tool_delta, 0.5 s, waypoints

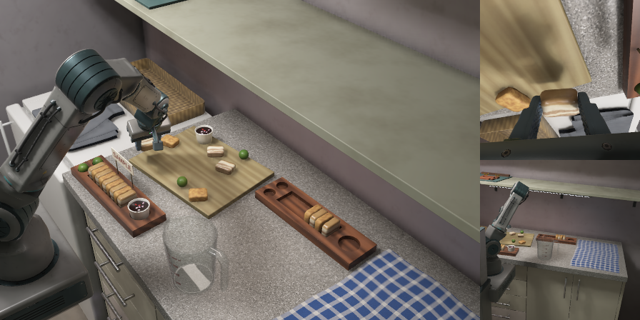R -268 900 1285, -20 88 43, -90 1 -43, 43. Base. Camera 979, 0 60 80, 100 0 0

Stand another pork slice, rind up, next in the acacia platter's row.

R555445451507536492499 B500500500
